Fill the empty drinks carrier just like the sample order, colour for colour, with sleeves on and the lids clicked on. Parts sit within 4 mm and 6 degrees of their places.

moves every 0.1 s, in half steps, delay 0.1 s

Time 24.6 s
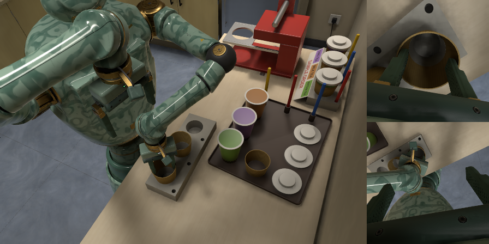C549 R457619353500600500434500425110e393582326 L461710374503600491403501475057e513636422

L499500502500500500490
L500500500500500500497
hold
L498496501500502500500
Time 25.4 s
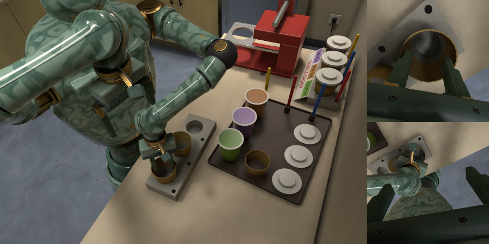C549 R456619353500600500434500425110e393582326 L464703374502599489402500481044e515631425

L583460506494526500500
L601480509493524502500
L607490510495524503500
L605490510496524501500
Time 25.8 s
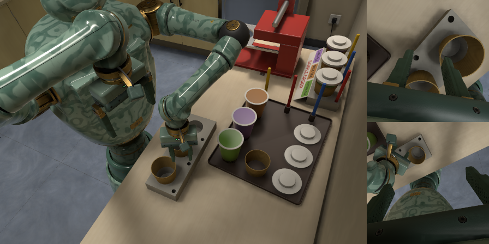C549 R457619353500600500434500425110e393582326 L484697376498599484400498500044e526626440

L605490510494524500500
L606490508494524500500
L608490508496526501500
L607490510496526501500
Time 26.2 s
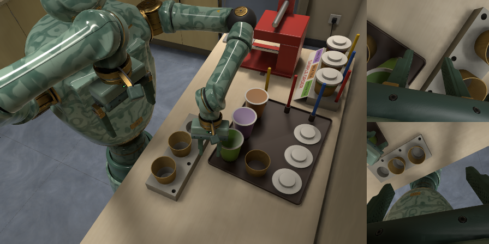C549 R457619353500600500434500425110e393582326 L507695378494598481402497518044e532624454

L605490510494524500500
L603492509494524500500
L601506509494528500500
L595526509494532500500
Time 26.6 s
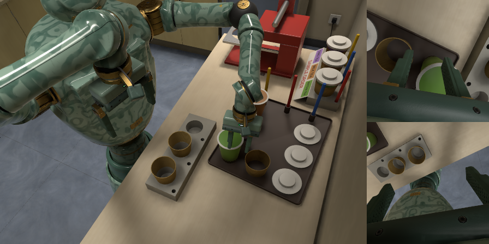C549 R457619353500600500434500425110e393582326 L527693380489597478406497534044e534625461

L575552508492532500500
L548572505492530500500
L522566504494522498500
L506548502496514499500
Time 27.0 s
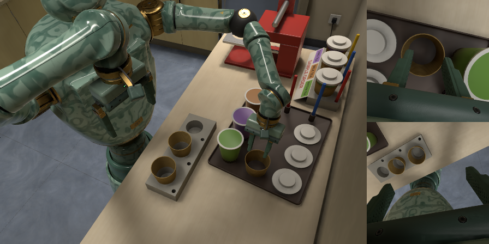C549 R457619353500600500434499425110e393582326 L541707381483596476417499556044e534634461

L500522500
L500506500
hold
hold
L498514499
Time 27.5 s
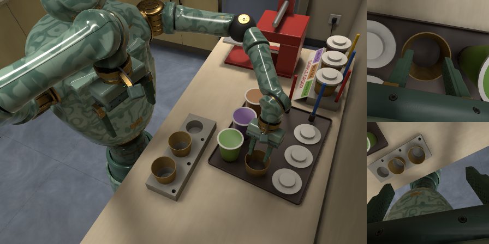C549 R457619353500600500434499425110e393582326 L542710381483596476418500558044e533636461

L498530499
L498538501
L498538501
L498528499
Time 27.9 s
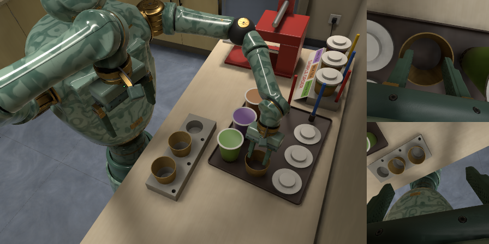C549 R457619353500600500434499425110e393582326 L542716381483596476418500558044e533640459

L500516500500500500515
L500506500
hold
hold
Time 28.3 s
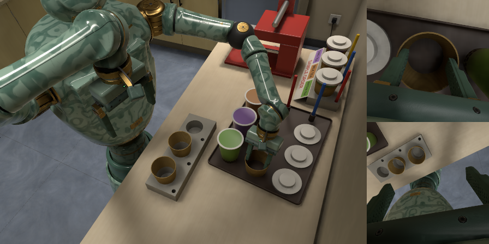C549 R457619353500600500434499425110e393582326 L542719381483596476418500558057e532642459

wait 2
L498482501500504500500
L498460501500506500500
L500430500500510500500
L501410502500516500500
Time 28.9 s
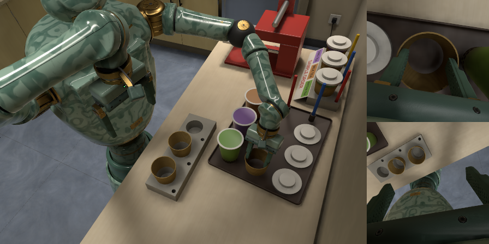C549 R457619353500600500434499425110e393582326 L541715381482595476420500560057e533640460

L499398502500518500500
L495396505500520500500
L484398512500522500500
L470404525500524500500
